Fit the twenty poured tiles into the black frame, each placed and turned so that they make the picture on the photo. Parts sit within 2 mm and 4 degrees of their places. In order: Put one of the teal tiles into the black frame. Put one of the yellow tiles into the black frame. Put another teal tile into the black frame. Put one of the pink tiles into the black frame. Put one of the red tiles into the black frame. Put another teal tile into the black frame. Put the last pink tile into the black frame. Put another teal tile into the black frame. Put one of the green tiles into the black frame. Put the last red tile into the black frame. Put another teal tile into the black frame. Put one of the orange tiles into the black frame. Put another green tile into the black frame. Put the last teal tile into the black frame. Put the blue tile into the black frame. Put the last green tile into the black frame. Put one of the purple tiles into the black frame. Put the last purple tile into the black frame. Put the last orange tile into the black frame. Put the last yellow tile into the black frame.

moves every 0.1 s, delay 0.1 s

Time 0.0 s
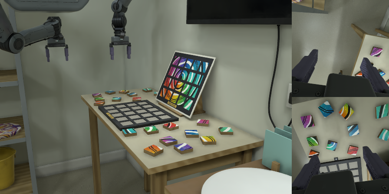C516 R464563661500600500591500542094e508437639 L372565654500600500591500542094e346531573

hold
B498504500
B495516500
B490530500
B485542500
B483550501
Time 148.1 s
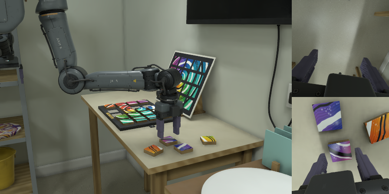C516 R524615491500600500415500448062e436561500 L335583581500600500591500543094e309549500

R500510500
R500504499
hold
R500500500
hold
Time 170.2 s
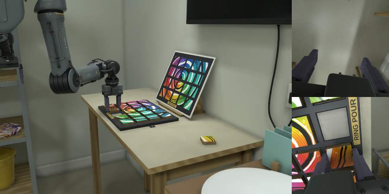C516 R461618580500600500410500457049e427563503 L335583581500600500591500543094e309549500

hold
hold
R500500500500500500500
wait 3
R500500500500500500510
R500500500500500500505
hold
hold
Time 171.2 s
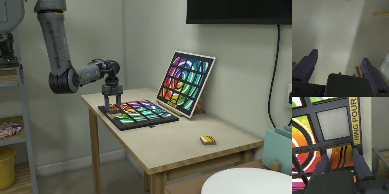C516 R461618580500600500410500457056e426563503 L335583581500600500591500543094e309549500

R500497500
R500488500
R504482498500498499500
R512484495502493498500
R522489491504487497508
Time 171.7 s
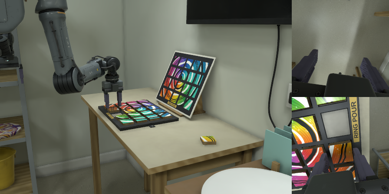C516 R463611579502600502412502453054e431562500 L335583581500600500591500543094e309549500

R533492486505480495500
R543493481504475493500
R550495476502471492500
R554496473499469492500
R554497470497470492500
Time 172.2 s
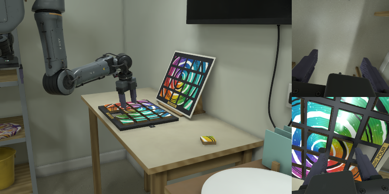C516 R484608570509599510441514421062e423563499 L335583581500600500591500543094e309549500

R553498468495471493500
R551498466494470494500
R551498464494470495500
R548499462493471496500
R546499460492470496500
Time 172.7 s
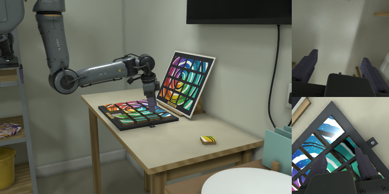C516 R514607551515599508495509400062e424563507 L335583581500600500591500543094e309549500

R545499458492469497500
R543500456492468498500
R541500454492467498500
R539501452492466498500
R537502451492464499500
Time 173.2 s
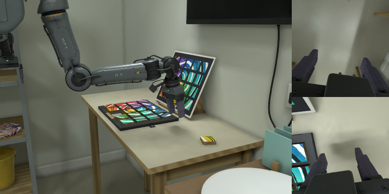C516 R540607524516599503560492421062e442560508 L335583581500600500591500543094e309549500

R535502450492462501500
R534503449492460503500
R531504451494461505500
R526505458496465508500
R520504468498472508500
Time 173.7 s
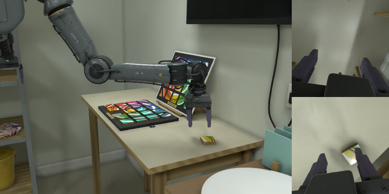C516 R557609500509600500597491476062e460552501 L335583581500600500591500542094e309549500

R513503480499481506500
R506503489500490504500
R501502496500496502500
R500500499
hold
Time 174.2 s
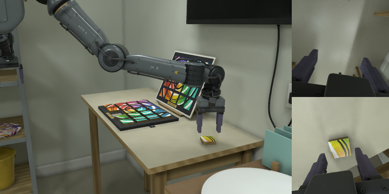C516 R562611492500600500600500503062e475540494 L335583581500600500591500543094e309549500

hold
hold
R500511501500499500500
R500521501
R499520500
R500516500500500500482
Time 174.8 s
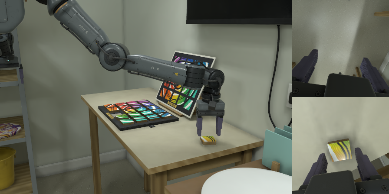C516 R562615492500600500600500503062e476539493 L335583581500600500591500543094e309549500

R500510500
R500504500
hold
hold
hold
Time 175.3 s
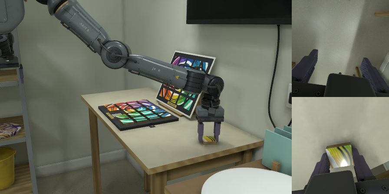C516 R562620492500600500600500503049e477538493 L335583581500600500591500543094e309549500

hold
R500500500500500500494
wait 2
R500490500
R500480501500501499500
R497479506500506497500
R491482512500513495500
R484486522501523493500
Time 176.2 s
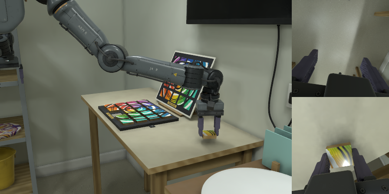C516 R562613493502600500600498499049e473542494 L335583581500600500591500542094e309549500

R479489531503532491500
R473493540505539492500
R469496546507544495500
R464497549509545498500
R461498549510543500500
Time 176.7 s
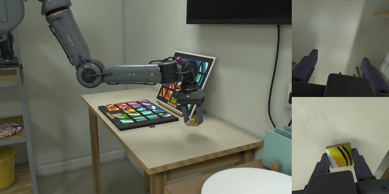C516 R547607514517599501573488432049e445559506 L335583581500600500591500543094e309549500

R458500547509541501500
R456500545509539502500
R454500542509537502500
R452501540508536503500
R450502537508535504500
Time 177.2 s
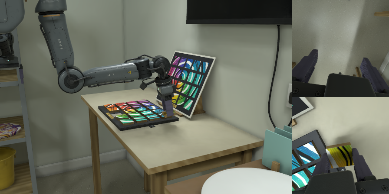C516 R522607539517598505505504400049e426563506 L335583581500600500591500543094e309549500

R449502535508534504500
R447502533507533505500
R446503530506533506500
R445504527504533507500
R445504525502532508500
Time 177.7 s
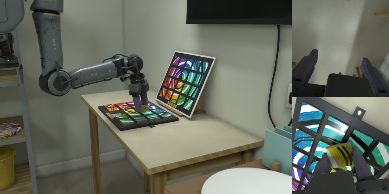C516 R495608555513599508447514416049e418563498 L335583581500600500591500543094e309549500

R450504520499530509500
R458505515497526509500
R472504510496518507500
R483503506497511504500
R493501503498505502500
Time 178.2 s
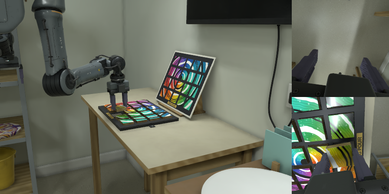C516 R469610565502600502412502453049e427562490 L335583581500600500591500543094e309549500

hold
hold
R501500500500500500500
hold
R500503500
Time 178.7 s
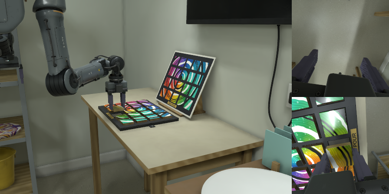C516 R467611565500600500409500457049e428562491 L335583581500600500591500543094e309549500

R500510500
R500513500
R500513500
R500511500
R500508500
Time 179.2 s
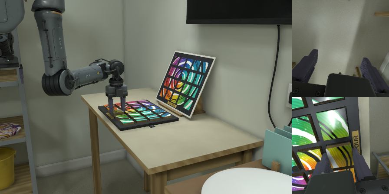C516 R467616566500600500409500457049e424562493 L335583581500600500591500543094e309549500

R500505500
hold
hold
R500500500
hold
hold
hold
R500500500500500500510
R500500500500500500505
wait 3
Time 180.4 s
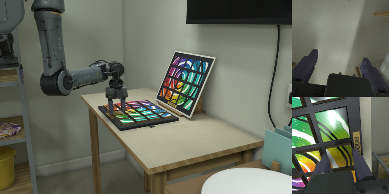C516 R467618566500600500410500457049e422563494 L335583581500600500591500543094e309549500

hold
R500496500
R500488500
R501481500500498500500
R501478499500493500500
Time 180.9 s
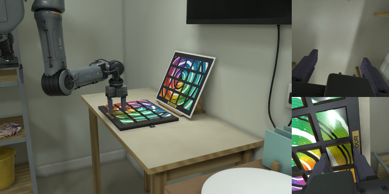C516 R467614566500600500410500457054e426562492 L335583581500600500591500543094e309549500

R500477500500489500526
R499475500500485500500
R500476500500483500500
R500483500500487501500
R500490500500492501500
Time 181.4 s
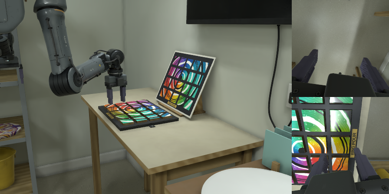C516 R467602565501600500422501438065e433560488 L335583581500600500591500543094e309549500

hold
hold
hold
hold
hold
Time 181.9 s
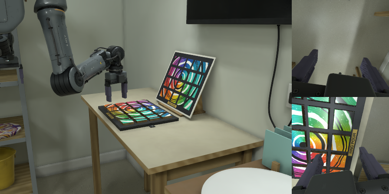C516 R467599565500600500426500432080e434560488 L335583581500600500591500543094e309549500

hold
hold
hold
hold
hold
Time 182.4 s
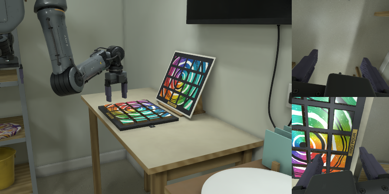C516 R467599565500600500426500433080e433560488 L335583581500600500591500543094e309549500

done
